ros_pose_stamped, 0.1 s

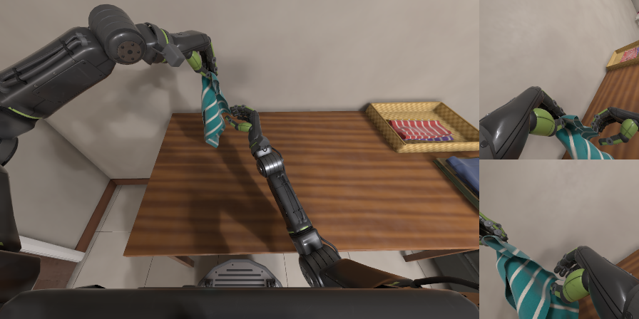R 586 30 982, 52 86 -1, 81 -49 33, 19, tips 15 30 124, 21 64 125, 4 64 125, -13 64 122, -27 66 109. L 574 77 1129, 36 -29 -88, -69 55 -47, 0, tips 14 -39 125, 21 -51 126, 3 -49 126, -12 -47 122, -28 -48 110. Base. Head 0 52. Camera 98 1 1354, 62 0 -79, 0 -100 0
right_pose: {position: {x: 0.5864, y: 0.0297, z: 0.9820}, orientation: {x: -0.550, y: -0.447, z: -0.663, w: 0.239}}
right_gripper: {position: 0.0188}
right_thumb: {thumb_x: 0.0148, thumb_y: 0.0301, thumb_z: 0.1239}
right_index: {index_x: 0.0208, index_y: 0.0637, index_z: 0.1250}
right_middle: {middle_x: 0.0044, middle_y: 0.0642, middle_z: 0.1251}
right_ring: {ring_x: -0.0127, ring_y: 0.0642, ring_z: 0.1218}
right_little: {little_x: -0.0274, little_y: 0.0661, little_z: 0.1090}
left_pose: {position: {x: 0.5740, y: 0.0774, z: 1.1290}, orientation: {x: -0.421, y: 0.874, z: -0.218, w: 0.103}}
left_gripper: {position: 0.0000}
left_thumb: {thumb_x: 0.0138, thumb_y: -0.0391, thumb_z: 0.1250}
left_index: {index_x: 0.0208, index_y: -0.0510, index_z: 0.1258}
left_middle: {middle_x: 0.0033, middle_y: -0.0492, middle_z: 0.1261}
left_ring: {ring_x: -0.0121, ring_y: -0.0472, ring_z: 0.1221}
left_little: {little_x: -0.0277, little_y: -0.0484, little_z: 0.1096}
base: {forward: 0.0000, left: 0.0000, turn_left: 0.000}
head: {pan: 0.000, tilt: 0.906}

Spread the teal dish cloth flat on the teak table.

right_pose: {position: {x: 0.5935, y: 0.0410, z: 0.9831}, orientation: {x: -0.551, y: -0.444, z: -0.664, w: 0.241}}
right_thumb: {thumb_x: 0.0147, thumb_y: 0.0302, thumb_z: 0.1239}
right_middle: {middle_x: 0.0043, middle_y: 0.0639, middle_z: 0.1252}
right_ring: {ring_x: -0.0127, ring_y: 0.0643, ring_z: 0.1218}
right_little: {little_x: -0.0276, little_y: 0.0664, little_z: 0.1087}
left_pose: {position: {x: 0.5740, y: 0.0776, z: 1.1291}, orientation: {x: -0.421, y: 0.874, z: -0.218, w: 0.104}}
left_thumb: {thumb_x: 0.0174, thumb_y: -0.0601, thumb_z: 0.1173}
left_index: {index_x: 0.0204, index_y: -0.0391, index_z: 0.1209}
left_middle: {middle_x: 0.0044, middle_y: -0.0423, middle_z: 0.1226}
left_ring: {ring_x: -0.0120, ring_y: -0.0479, ring_z: 0.1220}
left_little: {little_x: -0.0276, little_y: -0.0484, little_z: 0.1096}
base: {forward: 0.0000, left: 0.0001, turn_left: 0.000}
head: {pan: 0.002, tilt: 0.905}
